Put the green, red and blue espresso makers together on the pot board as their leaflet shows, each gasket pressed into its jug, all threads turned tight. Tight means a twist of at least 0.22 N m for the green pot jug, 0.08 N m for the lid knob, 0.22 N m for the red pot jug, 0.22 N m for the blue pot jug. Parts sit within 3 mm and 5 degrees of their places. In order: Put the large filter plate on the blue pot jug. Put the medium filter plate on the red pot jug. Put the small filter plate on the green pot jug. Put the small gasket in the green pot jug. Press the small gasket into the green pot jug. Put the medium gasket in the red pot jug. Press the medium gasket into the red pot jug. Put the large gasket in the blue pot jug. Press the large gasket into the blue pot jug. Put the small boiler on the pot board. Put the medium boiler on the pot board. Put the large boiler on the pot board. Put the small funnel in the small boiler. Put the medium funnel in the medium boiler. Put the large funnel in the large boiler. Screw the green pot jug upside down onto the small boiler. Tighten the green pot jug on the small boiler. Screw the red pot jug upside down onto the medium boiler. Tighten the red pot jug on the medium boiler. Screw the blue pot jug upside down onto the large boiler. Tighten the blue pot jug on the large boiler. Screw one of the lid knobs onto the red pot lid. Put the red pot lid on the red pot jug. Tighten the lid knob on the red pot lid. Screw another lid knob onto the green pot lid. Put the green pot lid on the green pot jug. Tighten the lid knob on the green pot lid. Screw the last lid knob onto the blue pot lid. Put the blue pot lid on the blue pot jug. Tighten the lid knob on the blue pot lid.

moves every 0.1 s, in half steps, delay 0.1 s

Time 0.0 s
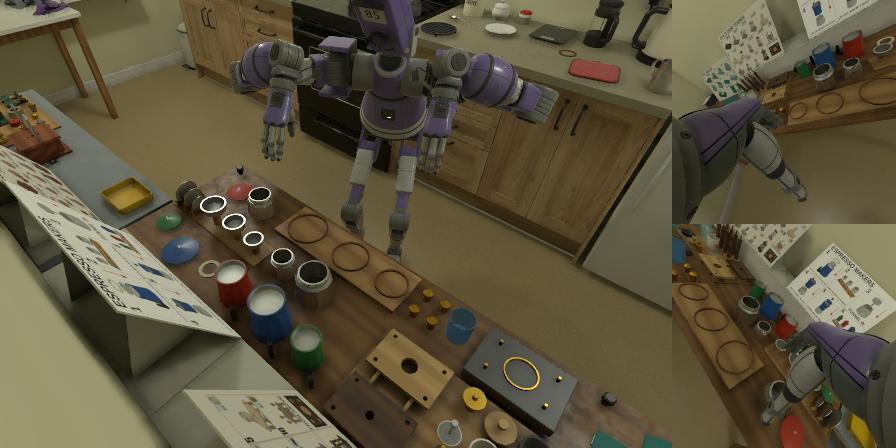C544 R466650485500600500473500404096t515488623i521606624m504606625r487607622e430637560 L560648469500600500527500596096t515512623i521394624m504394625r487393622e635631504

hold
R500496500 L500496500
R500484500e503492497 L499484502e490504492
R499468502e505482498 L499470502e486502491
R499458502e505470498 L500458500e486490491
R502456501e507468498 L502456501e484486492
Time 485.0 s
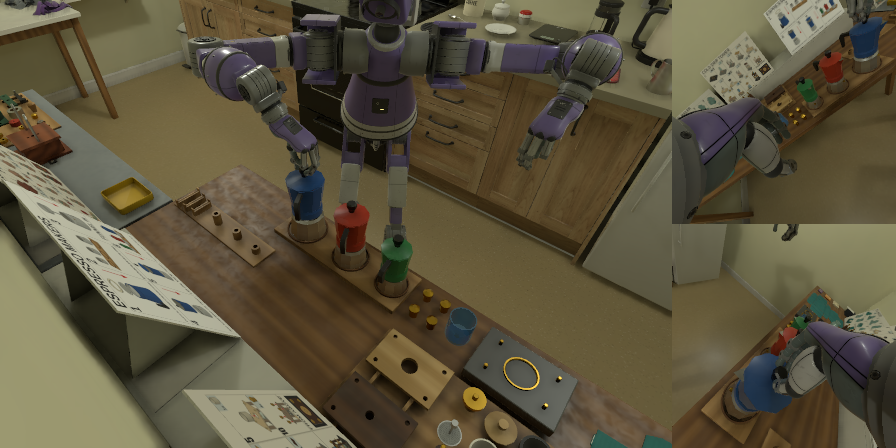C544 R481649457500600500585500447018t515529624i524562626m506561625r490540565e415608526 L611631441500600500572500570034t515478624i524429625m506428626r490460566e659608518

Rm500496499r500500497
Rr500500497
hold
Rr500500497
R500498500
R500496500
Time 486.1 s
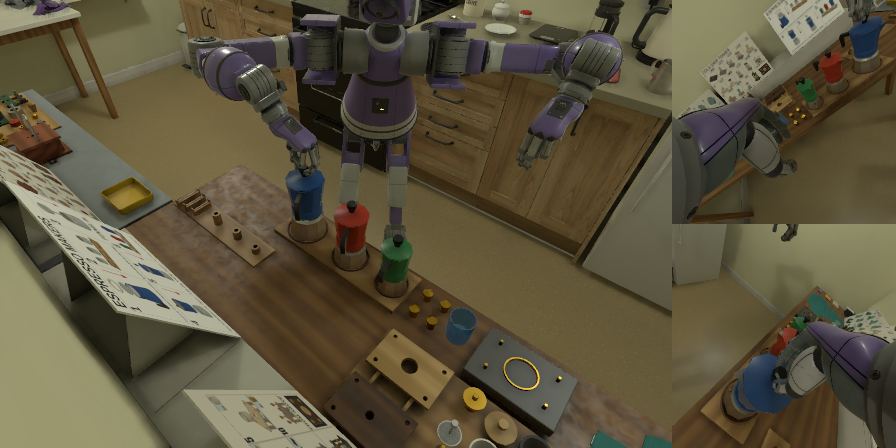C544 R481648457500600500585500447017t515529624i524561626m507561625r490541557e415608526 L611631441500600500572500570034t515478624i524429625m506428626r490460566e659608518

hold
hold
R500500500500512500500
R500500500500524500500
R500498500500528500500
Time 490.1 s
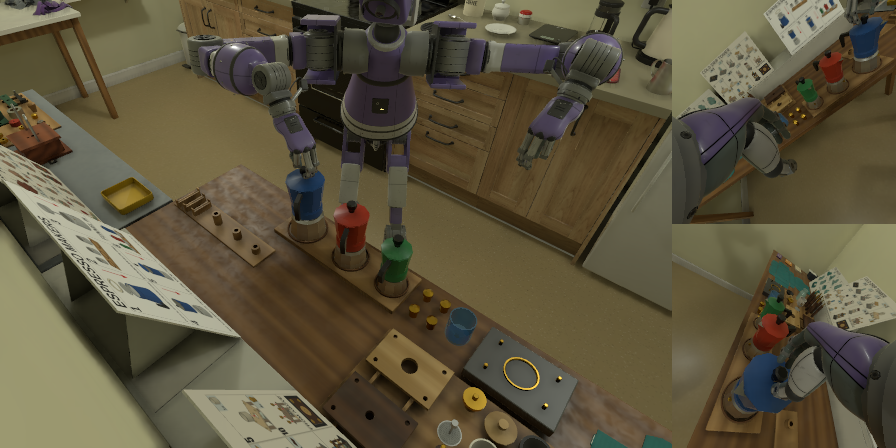C544 R481649457499600500554500416034t515522624i524571626m506570625r490541560e414607529 L611631441500600500572500570034t515478624i524429625m506428626r490460566e659608518

Rr500500504
Rr500500503
hold
R500498500r500500501
R500492500
R500482500e502488501 Le500502500
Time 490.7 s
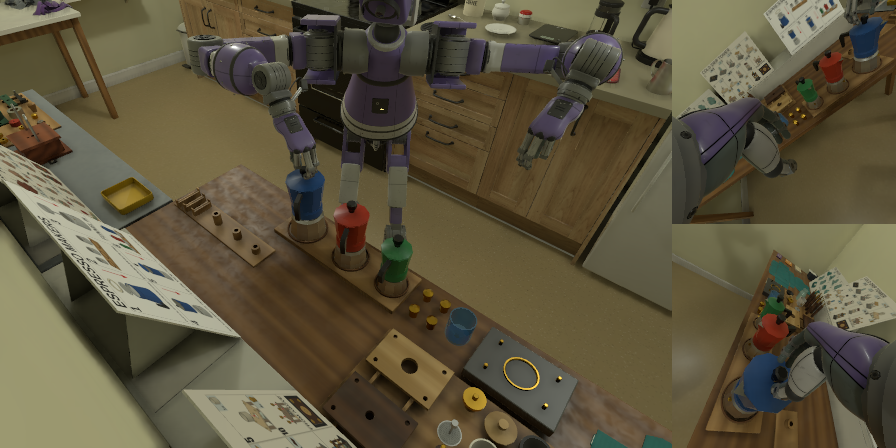C544 R481649457500600500554500416035t515522624i524572626m506571625r490540566e414607529 L611631441500600500572500570034t515478624i524429625m506428626r490460566e659608518

R502474501
R502468501
R500466500
R498466499
R500470500
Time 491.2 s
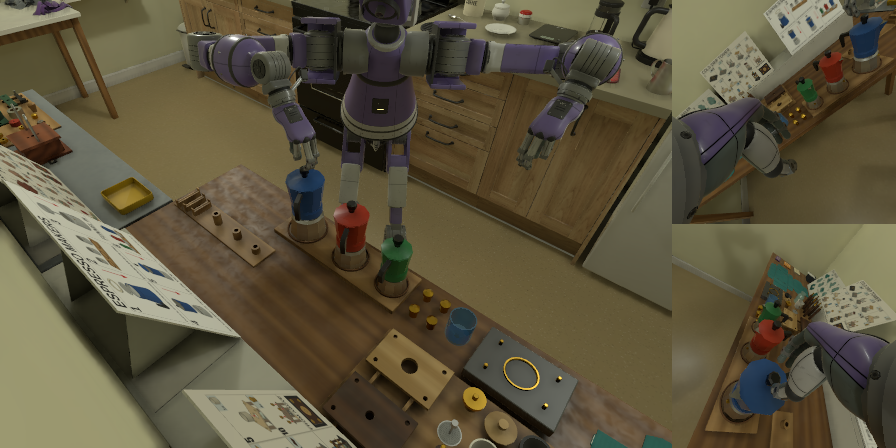C544 R481642457499600500554500416035t515522624i524572626m506571625r490540566e414605528 L611631441500600500572500570034t515478624i524429625m506428626r490460566e659608518

R500478500
R500488500
R500494500
hold
hold
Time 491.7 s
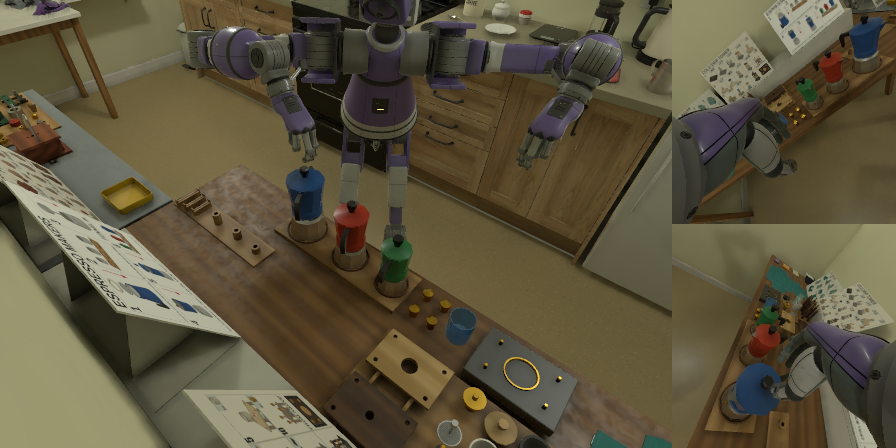C544 R481637457499600500554500416035t515522624i524572626m506571625r490540566e415603528 L611631441500600500572500570034t515478624i524429625m506428626r490460566e659608518

hold
hold
R500526500
R499548502
R497550501499500497500
R500542500
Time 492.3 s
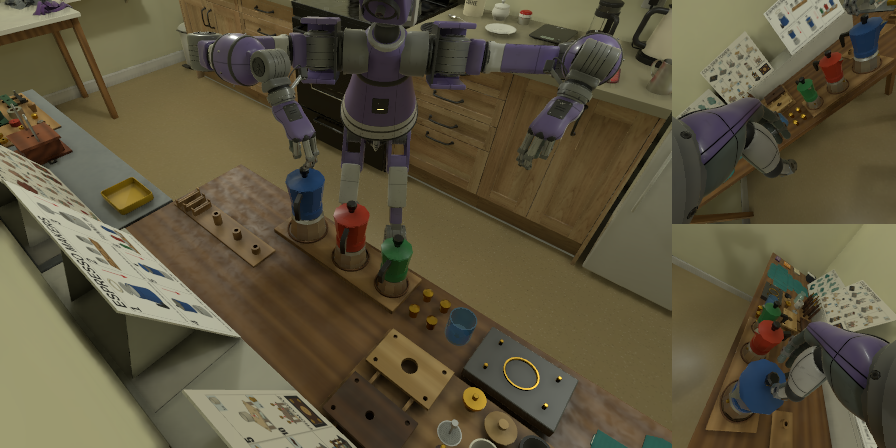C544 R481642457499600500554500416035t515522624i524572626m506571625r490540566e414605528 L611631441500600500572500570034t515478624i524429625m506428626r490460566e659608518

R500530500500500500500
R500518500
hold
hold
hold
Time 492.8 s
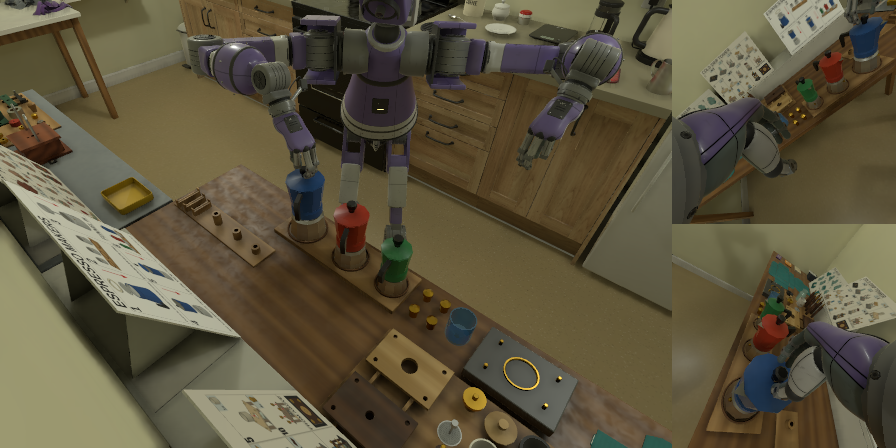C544 R481649457500600500554500416035t515522624i524572626m506571625r490540566e414607529 L611631441500600500572500570034t515478624i524429625m506428626r490460566e659608518

Rt500505500i500493499m500495500
hold
Rt500505500i500494500m500495500
Rt500504500i500495500m500495500
Rt500504500i500496500m500495500
Rt500504500i500494500m500495500
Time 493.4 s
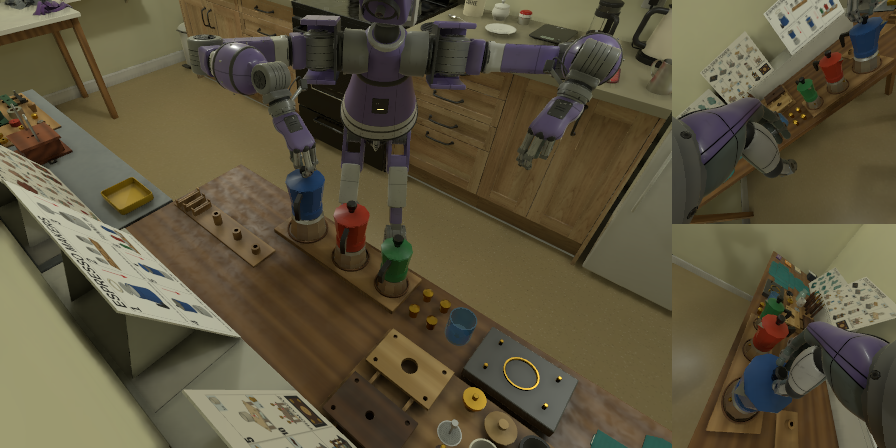C544 R481649457500600500554500416021t515528624i524564626m506565625r490540566e414607529 L611631441500600500572500570034t515478624i524429625m506428626r490460566e659608518

Rt500499500i500499500m500495500
Rt500501500i500498500m500499500
Rt500507499i499497499m500498499
Rt501513497i499494498m500497498r500500497
Rt501513497m500496498
Rt501513497i499492498m500494498r500500497
Rr500500497
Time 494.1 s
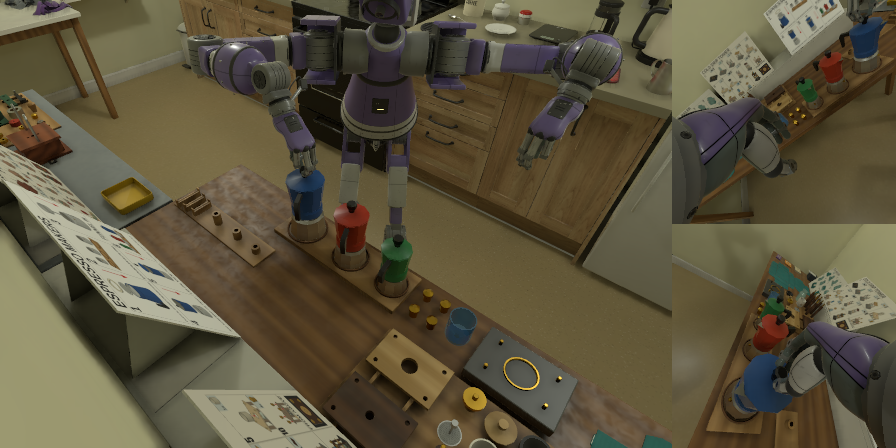C544 R481649457500600500554500416017t515530625i524562626m506562625r490540564e414607529 L611631441500600500572500570034t515478624i524429625m506428626r490460566e659608518

hold
Rr500500497
hold
Rr500501497
R500500500
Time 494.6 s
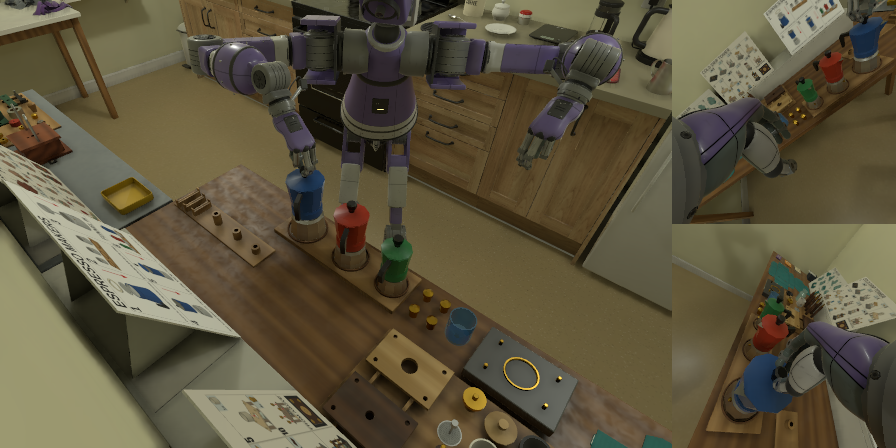C544 R481649457500600500554500416017t515530625i524562626m506561625r490540559e414607529 L611631441500600500572500570034t515478624i524429625m506428626r490460566e659608518

R501498498
R499496497t502513496r500501498
hold
R500498500
Rr500501499
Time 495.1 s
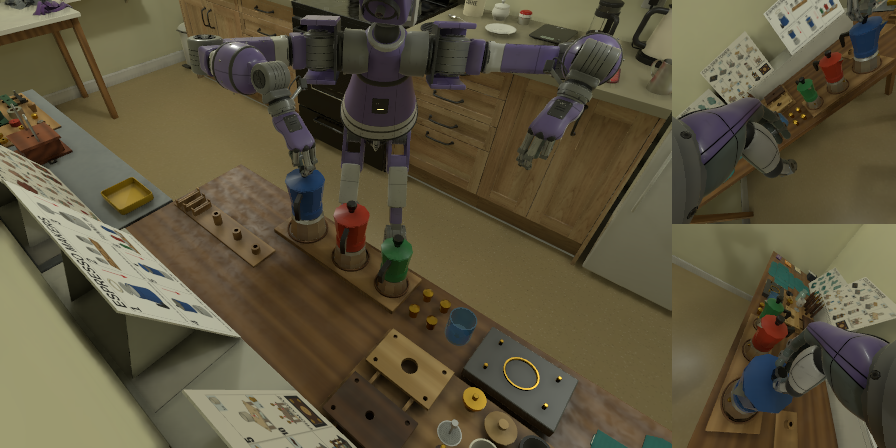C544 R481648457500600500554500416017t515530625i524562626m506561625r490542556e414607529 L611631441500600500572500570034t515478624i524429625m506428626r490460566e659608518

hold
hold
R500500500500518500500
R500500500500534500500e499492496
R502498501500524500500
R502500501t502514496i498491497m500494497
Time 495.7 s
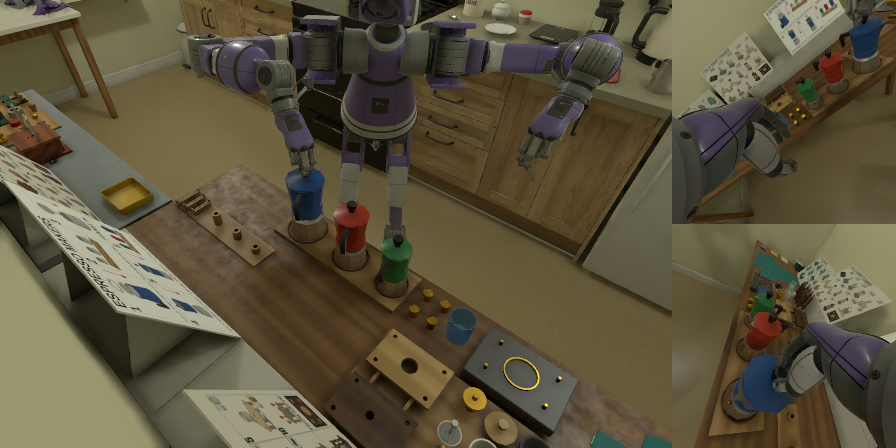C544 R481648457500600500540500409017t515530625i524562626m506561625r490543556e414607528 L611631441500600500572500570034t515478624i524429625m506428626r490460566e659608518

R500504500
R498506499
hold
R500502500
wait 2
Rt501508498i499496499m500497499
Rt500501500i500500501m500500501
Rt500499500i500501500m500501500
Rt500498500i500501500m500502500
Rt500498500i500502499m500502499
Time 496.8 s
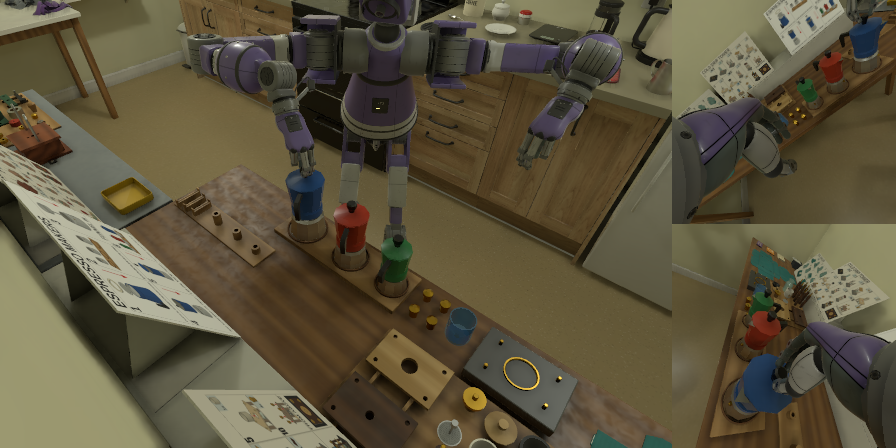C544 R481649457500600500539500408018t515529625i524563627m507561626r490543556e414606528 L611631441500600500572500570034t515478624i524429625m506428626r490460566e659608518

Rt500497500i500503500m500503500
Rt500493500i500509499m500508500r500499504
Rt500495499m500508500r500497506
Ri500505499r500498508
Ri500501500
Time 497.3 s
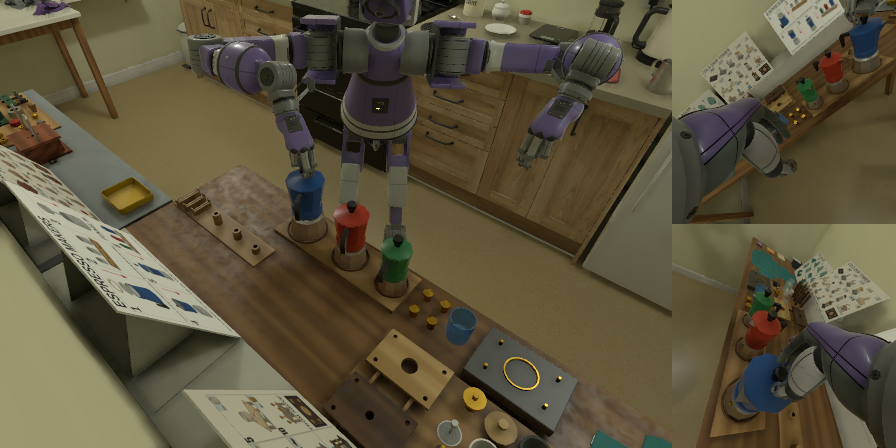C544 R481649457500600500540500408030t515523625i524569626m507567625r490542558e414607528 L611631441500600500572500570034t515478624i524429625m506428626r490460566e659608518

Rt500501500r500500504
hold
Rr500500502
R500498500
R500492500
R500482500
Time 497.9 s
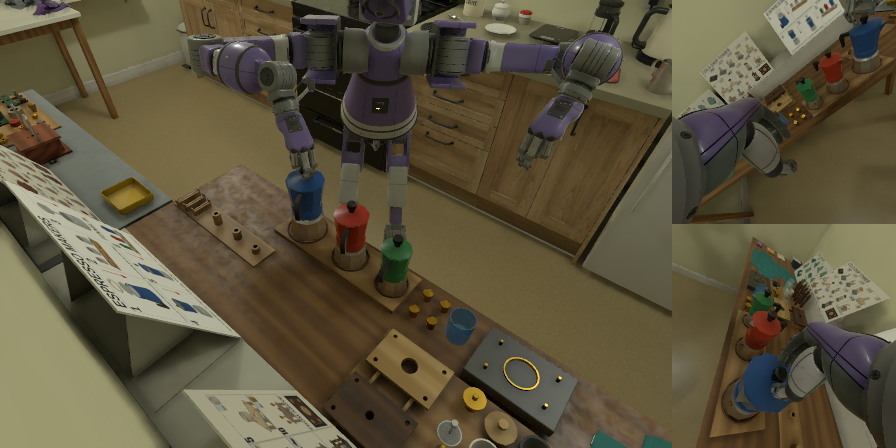C544 R481649457500600500539500408034t515523624i524571625m507571625r490540566e414606528 L611631441500600500572500570034t515478624i524429625m506428626r490460566e659608518

R500474500
R500470500
R500466500
R500464500
R500470500
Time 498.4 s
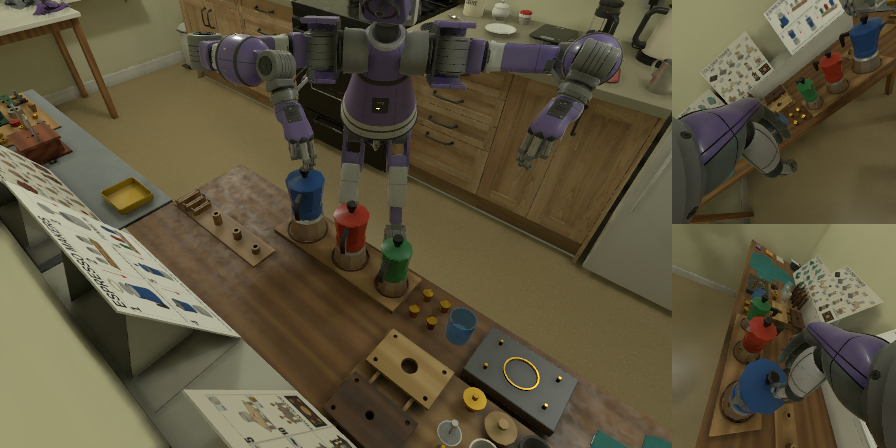C544 R481642457500600500539500408034t515523624i524571625m507571625r490540566e414604528 L611631441500600500572500570034t515478624i524429625m506428626r490460566e659608518

R500478500
R500488500
hold
hold
hold
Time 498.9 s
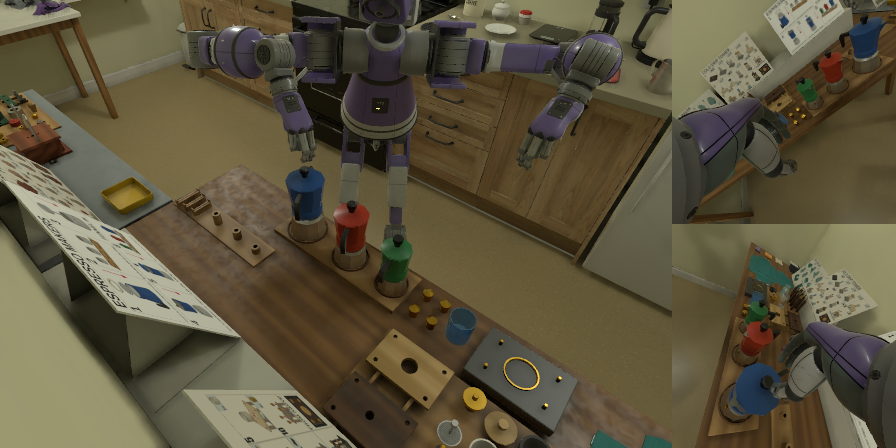C544 R481637457500600500539500408034t515523624i524571625m507571625r490540566e415603527 L611631441500600500572500570034t515478624i524429625m506428626r490460566e659608518

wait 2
R470480502500504500500
R435462502500508500500
R408470503500510500500
R392488504500512500500
R386498504500514500500
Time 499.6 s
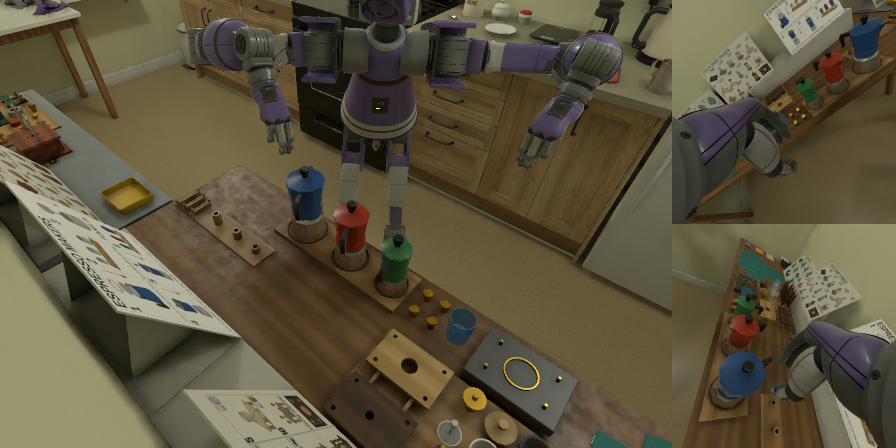C544 R469631457500600500535500406034t515523624i524571625m507571625r490540566e413604534 L611631441500600500572500570034t515478624i524429625m506428626r490460566e659608518

R390498503499514502500
R414498503499510502500
R437500503502508501500
R468500501
hold
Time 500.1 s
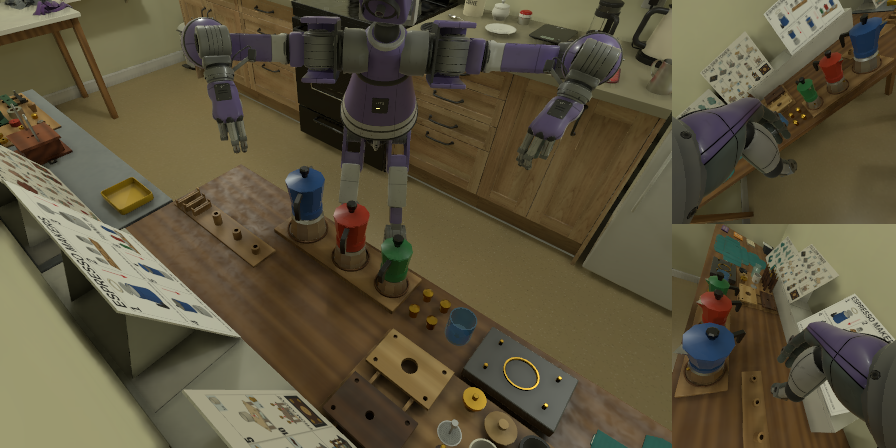C544 R442631458501600500524500403034t515523624i524571625m507571625r490540566e411608546 L611631441500600500572500570034t515478624i524429625m506428626r490460566e659608518

hold
hold
hold
hold
hold
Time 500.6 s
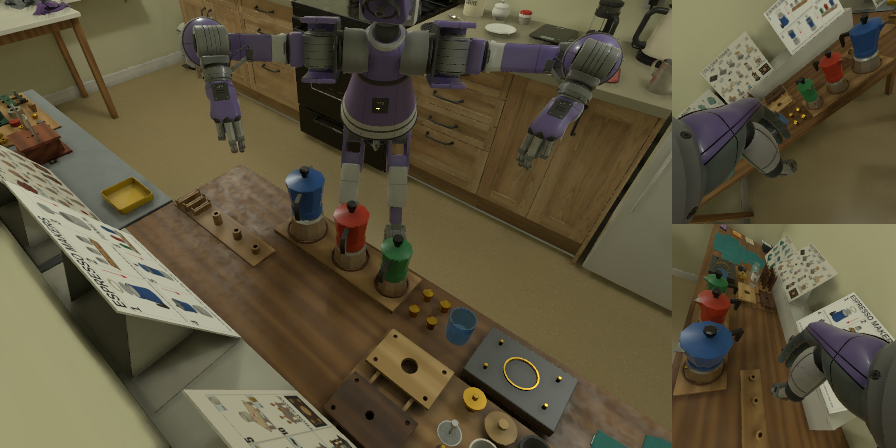C544 R442631458500600500524500403034t515523624i524571625m507571625r490540566e411608547 L611631441500600500572500570034t515478624i524429625m506428626r490460566e659608518

hold
hold
hold
hold
hold
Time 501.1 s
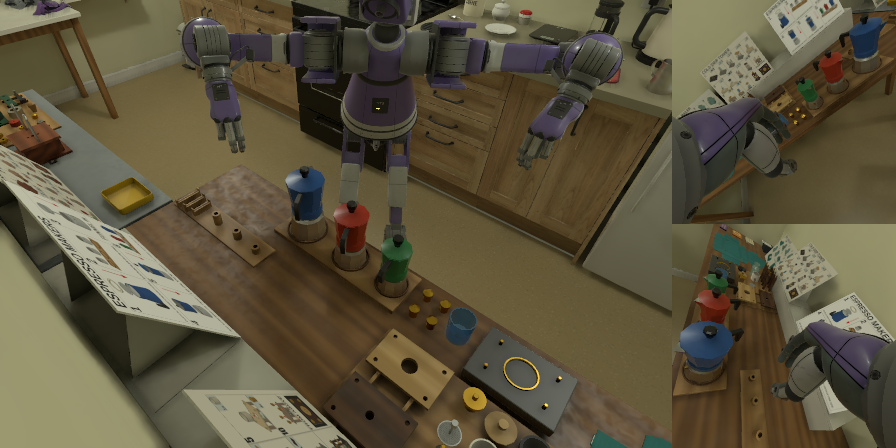C544 R442631458500600500524500403034t515523624i524571625m507571625r490540566e411608547 L611631441500600500572500570034t515478624i524429625m506428626r490460566e659608518

done
